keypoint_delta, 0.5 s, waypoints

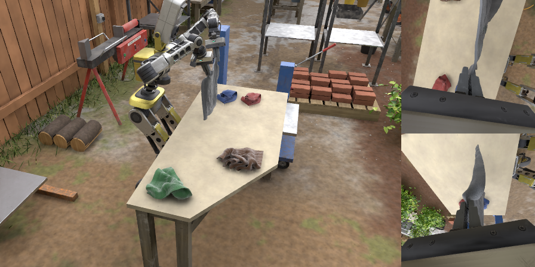R 48 699 1622, 34 91 25, -92 25 31, 5. L 106 704 1824, 15 91 -39, -94 25 23, 3. Base. Camera 1803, 1 56 83, 100 -1 0

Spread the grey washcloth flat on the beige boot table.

R499500500498500501506499498 L500500501496501499504499497
